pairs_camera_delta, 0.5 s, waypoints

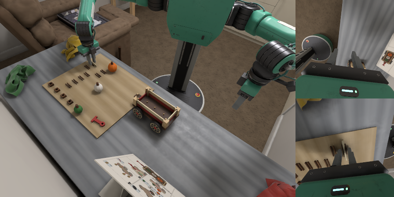R -336 -223 1045, -5 63 77, 65 -57 51, 20. L 344 13 654, -8 63 78, -66 55 -51, 46. Camera 724, 6 -63 -78

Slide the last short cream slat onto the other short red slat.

R: position x=+0 y=+2 z=+2 rotation rx=+0.2 ry=-0.3 rz=+0.2 grip=-20 | L: position x=+0 y=+0 z=+0 rotation rx=+0.0 ry=-0.1 rz=+0.1
